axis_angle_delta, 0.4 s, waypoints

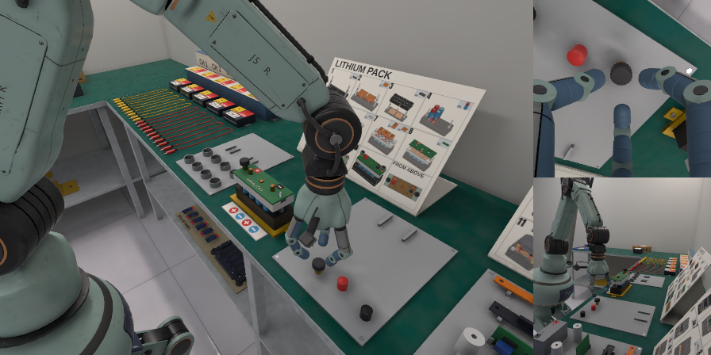R 366 -237 60, -1 0 -100, 1 100 0, 36, tips 0 -26 146, 23 13 147, -22 13 147. Base. Camera 73 -491 490, 48 67 -57, 79 -62 -5

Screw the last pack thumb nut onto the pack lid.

position: 0.0 0.0 -0.4; rotation: 0.01 -0.07 1.00 2.5; gripper: 3.6; index: 0.0 0.0 0.0; middle: 0.0 0.0 0.0
base: 0.0 0.0 0.0
